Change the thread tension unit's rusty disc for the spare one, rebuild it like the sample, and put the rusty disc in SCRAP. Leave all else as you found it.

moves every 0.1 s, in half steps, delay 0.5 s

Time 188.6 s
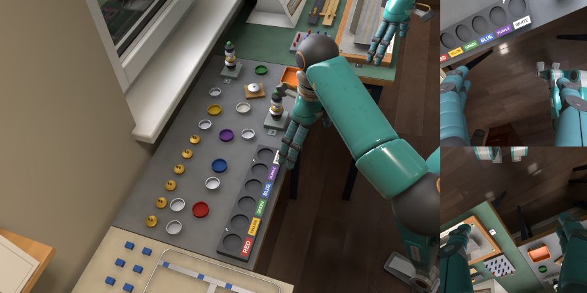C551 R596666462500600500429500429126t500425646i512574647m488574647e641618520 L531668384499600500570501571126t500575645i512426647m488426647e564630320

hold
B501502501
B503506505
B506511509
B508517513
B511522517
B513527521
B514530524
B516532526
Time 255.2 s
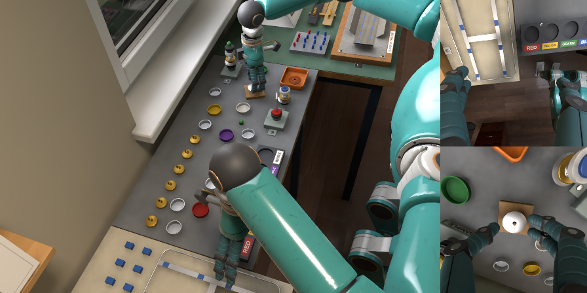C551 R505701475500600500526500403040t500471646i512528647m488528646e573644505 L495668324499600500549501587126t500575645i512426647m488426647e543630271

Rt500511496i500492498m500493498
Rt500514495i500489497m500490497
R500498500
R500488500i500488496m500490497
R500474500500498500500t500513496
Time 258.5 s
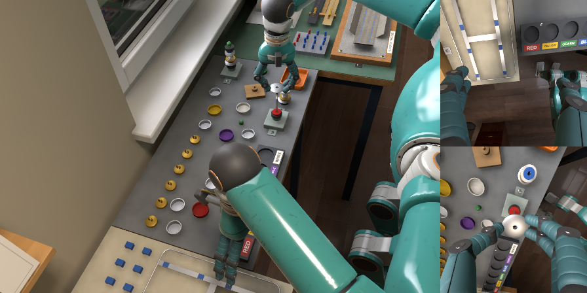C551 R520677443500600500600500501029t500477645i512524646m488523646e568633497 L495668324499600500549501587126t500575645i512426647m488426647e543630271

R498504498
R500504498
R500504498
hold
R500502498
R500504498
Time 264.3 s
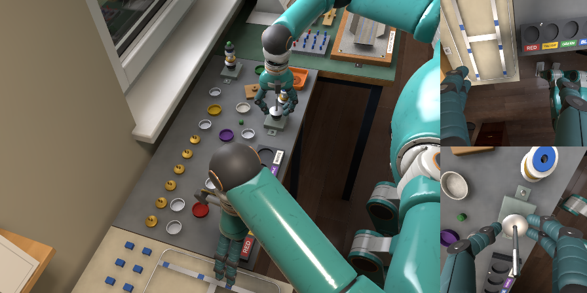C551 R519698441500600500600500500036t500474646i512527647m488526647e567644498 L495668324499600500549501587126t500575645i512426647m488426647e543630271

R500438500t500501500i500499500m500499500e502464492
R500456502e505470497
R502474509t500501500
R511488527
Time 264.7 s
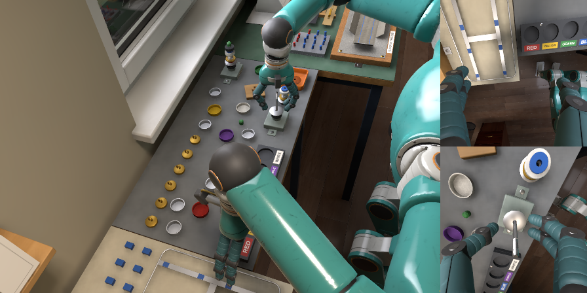C551 R519691441500600500600500500044t500469646i512530647m488530647e567641498 L495668325499600500549501587126t500575645i512426647m488426647e543630271

R517494546
R525512565
R532532574
R527550565
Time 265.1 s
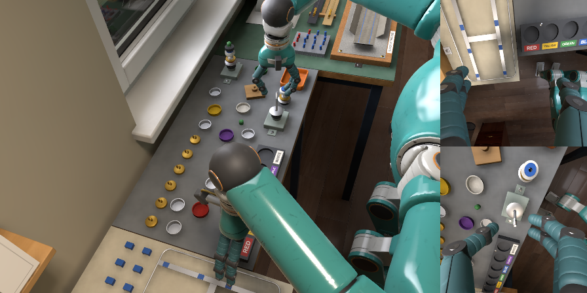C551 R519679441500600500600500500044t500469646i512529647m488529647e567633497 L495668324499600500549501587126t500575645i512426647m488426647e543630271

R517560544
R508550522e519518518
R505534507
R502516502
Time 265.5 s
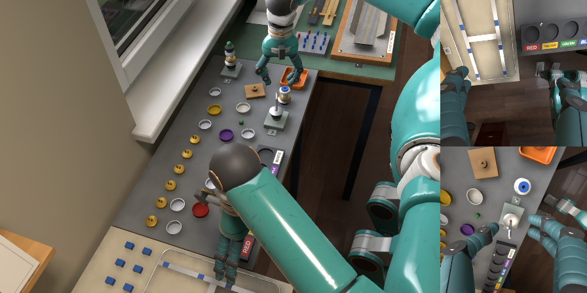C551 R523677451500600500600500500043t500469646i512529647m488529647e573634504 L495668324499600500549501587126t500575645i512426647m488426647e543630271

hold
hold
hold
R500508500
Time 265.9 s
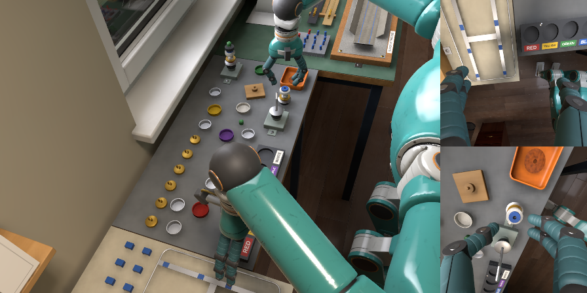C551 R527688461500600500600500500043t500469646i512529647m488529647e581640512 L495668325499600500549501587126t500575645i512426647m488426647e543630271

R500518500
R500534500
R500546500
R500550500
R500546500t500505500i500495500m500496500
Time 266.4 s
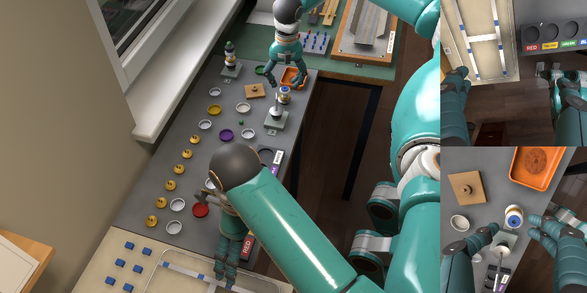C551 R528691462500600500600500500043t500469646i512529647m488529647e581641512 L495668324499600500549501587126t500575645i512426647m488426647e543630271

R500534500m500495500
R500522500t500505500i500495500m500495500
R500510500t500505500i500495500m500495500
R500504500t500501500i500495500m500495500
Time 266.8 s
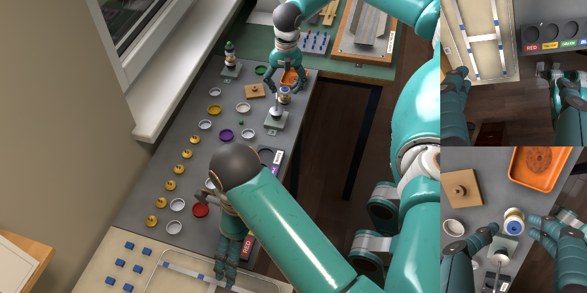C551 R527697462500600500600500500043t500469646i512529647m488529647e581644512 L495668324499600500549501587126t500575645i512426647m488426647e543630271

Rt500503499i500498499m500499499
Rt500508497i500495498m500496498
Rt500514496i500492497m500493498
Rt500514496i500490497m500491498
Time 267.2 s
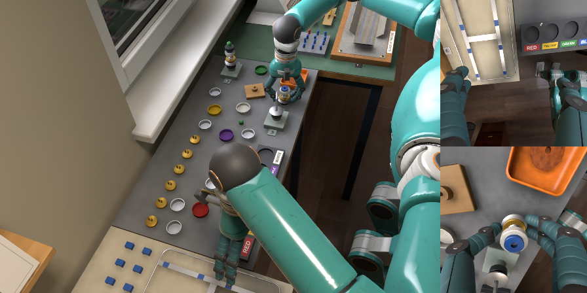C551 R527705462500600500600500500034t500474646i512525647m488525647e581649513 L495668324499600500549501587126t500575645i512426647m488426647e543630271

hold
R500498500i500489497m500490497
R500490500
R500480500
R500466500
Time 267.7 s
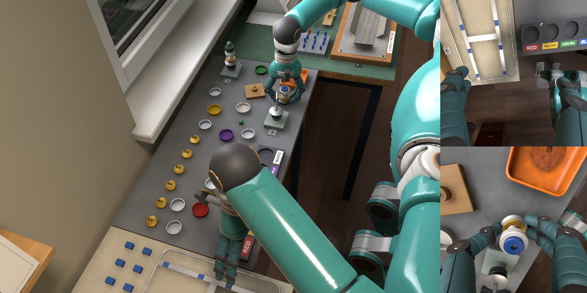C551 R527706462500600500600500500030t500476645i512523646m488523646e581649513 L495668324499600500549501587126t500575645i512426647m488426647e543630271

R498450498
R495436493e495460493
R495428487
R490428478
